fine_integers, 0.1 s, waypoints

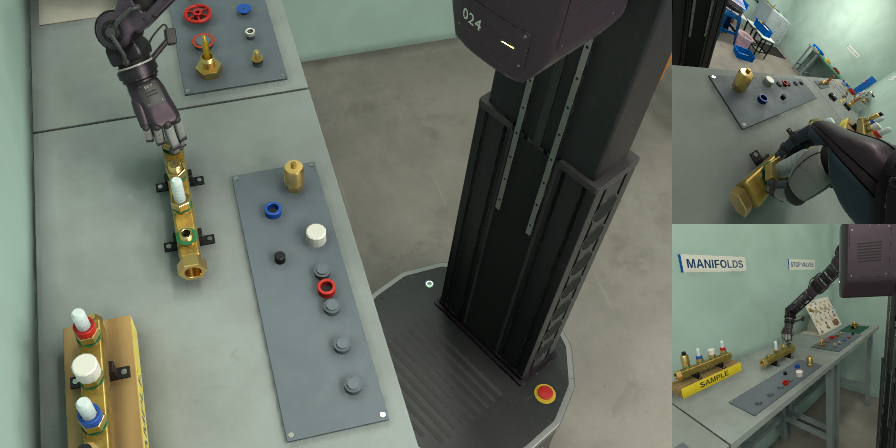R 397 -410 84, 0 0 -100, 13 99 0, 25, tips 12 20 104, 20 57 105, 5 58 105, -9 34 55, -18 33 49. Base. Camera 786 498 1123, -38 -46 -80, -77 63 0
39672,-40974,8359,-1993,-31331,17,2512,1235,1999,10445,1978,5715,10541,529,5828,10525,-855,3395,5457,-1807,3291,4929,0,0,0

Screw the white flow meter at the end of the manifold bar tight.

39714,-41007,8380,-6817,-30708,71,1012,1445,3770,9951,1890,4791,10279,463,4988,10215,-855,3391,5312,-1698,3278,4728,-16,40,-3
